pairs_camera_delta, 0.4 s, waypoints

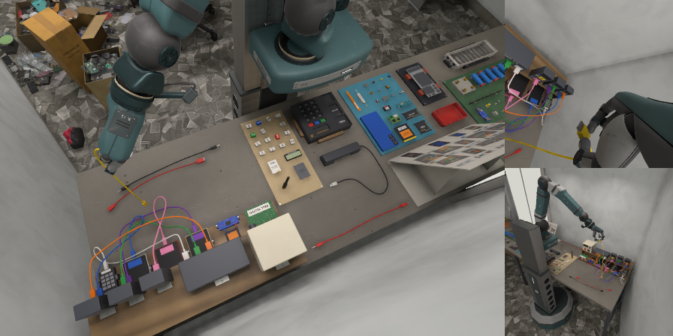R -266 -30 508, -54 21 81, -21 90 -37, 4, tips 19 33 107, 18 59 109, 7 45 63. Base. Camera 1690, 3 -38 -93

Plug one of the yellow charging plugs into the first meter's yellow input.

position x=+3 y=+7 z=-3 rotation rx=+0.0 ry=-0.1 rz=-0.2 grip=-3 thumb thumb_x=+2 thumb_y=+22 thumb_z=-13 index index_x=+5 index_y=-22 index_z=-17 middle middle_x=+0 middle_y=+0 middle_z=+0 | base forward=+0 left=+0 turn_left=+0.0
